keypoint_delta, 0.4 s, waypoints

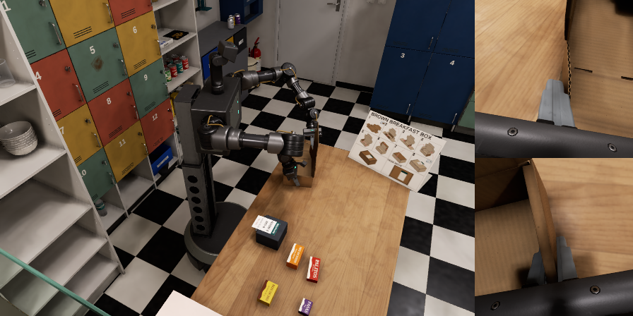R 285 1279 1309, 40 91 -8, -18 -1 -98, 9. L 416 1261 1584, 0 63 -78, -98 14 12, 0. Base. Camera 1305, -2 64 77, 100 3 0

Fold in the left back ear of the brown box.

R501501501496502494497502503 L399481447595544569591531571 B500500500
